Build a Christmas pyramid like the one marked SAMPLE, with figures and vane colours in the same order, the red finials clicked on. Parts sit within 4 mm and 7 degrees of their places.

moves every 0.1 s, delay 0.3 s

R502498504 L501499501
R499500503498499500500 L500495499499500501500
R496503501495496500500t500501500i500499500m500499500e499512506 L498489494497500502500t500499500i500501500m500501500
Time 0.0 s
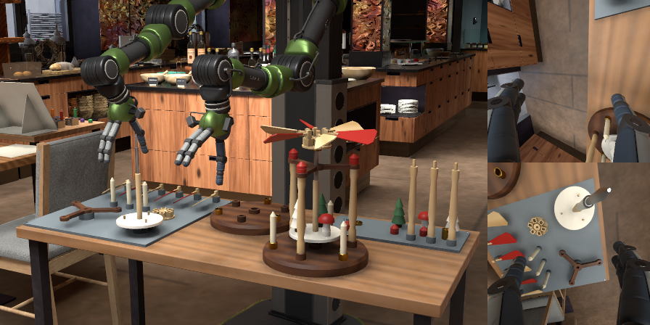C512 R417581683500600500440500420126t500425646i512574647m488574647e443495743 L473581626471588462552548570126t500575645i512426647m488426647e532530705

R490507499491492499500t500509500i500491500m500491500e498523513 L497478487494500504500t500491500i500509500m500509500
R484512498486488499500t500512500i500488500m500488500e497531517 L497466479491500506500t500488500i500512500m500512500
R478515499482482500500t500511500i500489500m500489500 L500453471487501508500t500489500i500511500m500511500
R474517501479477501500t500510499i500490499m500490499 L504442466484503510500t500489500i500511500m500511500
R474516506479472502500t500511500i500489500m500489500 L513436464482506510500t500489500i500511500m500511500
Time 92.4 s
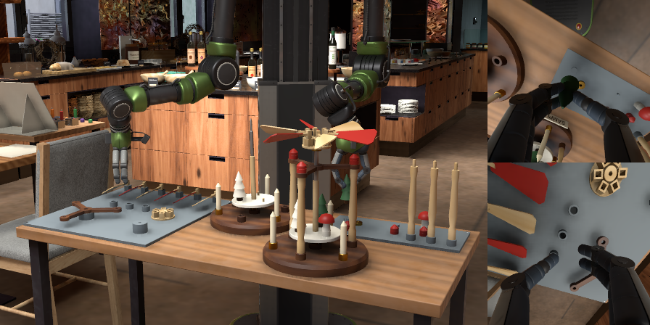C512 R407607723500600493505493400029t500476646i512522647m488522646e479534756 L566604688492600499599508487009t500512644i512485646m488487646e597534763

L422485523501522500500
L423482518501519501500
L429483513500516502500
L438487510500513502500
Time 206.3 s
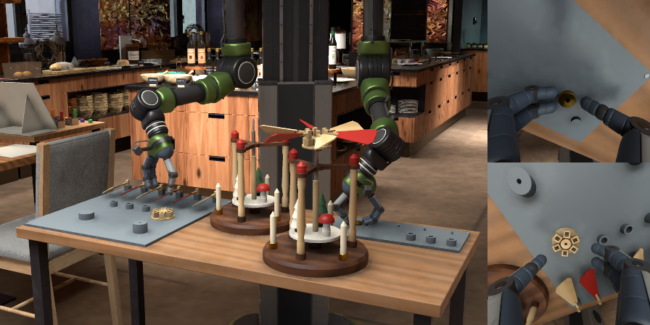C512 R438609701497600504432495573067t500457645i512542646m488542646e492534766 L575632680497600500400497496026t500522630i512479631m488479631e597534756

hold
Lm500504499
hold
Li500504499
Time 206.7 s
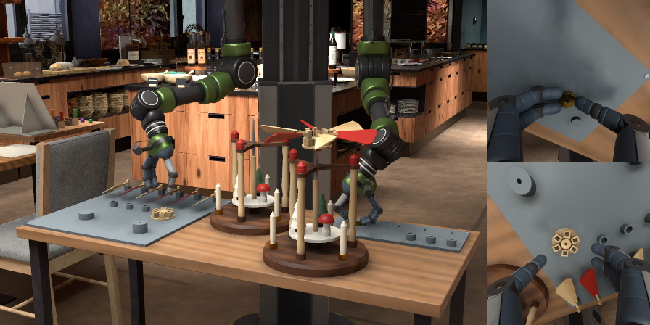C512 R438609701497600504432495573067t500457645i512542646m488542646e492534766 L575632680497600500400497496015t500516629i512484630m488484630e597534756

hold
Lm500504498
hold
L501495501
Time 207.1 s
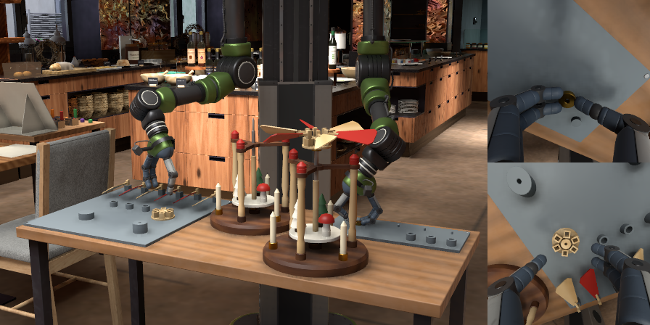C512 R438609701497600504432495573067t500457645i512542646m488542646e492534766 L575632680497600500400497496014t500516628i512484631m488484631e597534756

L500487501
L496474501500501501500
L490460502501502501500
L481447505502505502500
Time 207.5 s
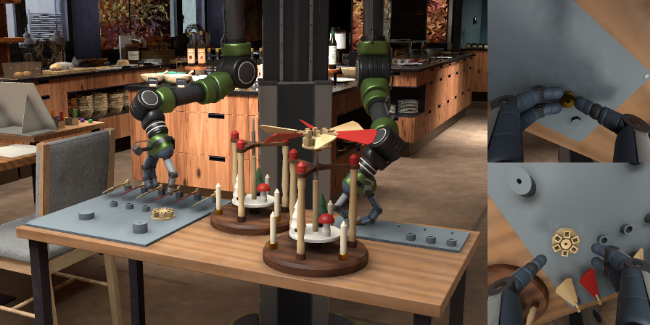C512 R438609701497600504432495573067t500457645i512542646m488542646e492534766 L575632680497600500400497496014t500516628i512484631m488484631e597534756

L472436508502507502500
L463431509502509502500
L457429510503511502500
L453429510503512501500
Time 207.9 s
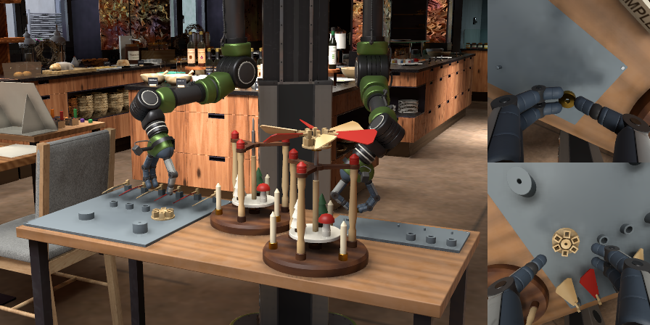C512 R438609701497600504432495573067t500457645i512542646m488542646e492534766 L571618681496600501400496500014t500516628i512484631m488484631e597534762

L451430511502512500500
L449431513501512499500
L448433516501511498500
L446436519500511498500
